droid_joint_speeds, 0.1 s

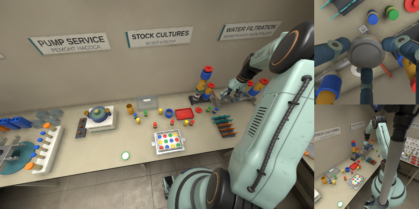R joints 36 35 91 4 49 -63, 441 -320 190, 0 0 -100, 91 42 0, 46, tips 0 -32 146, 27 15 146, -26 15 146. Torso joints 307. Base. Head -9 54. Camera 42 199 769, 58 -9 -81, -15 -99 0

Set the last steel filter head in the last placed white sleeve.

[0.03, 0.47, -1.06, -0.03, 0.59, 0.02, 0.78, 0.000, 0.000, 0.000, 0.000, 0.000, 0.000, 0.000, 0.000, 0.000, 0.000, 0.000, 0.000, 0.00, 0.00, 0.00]
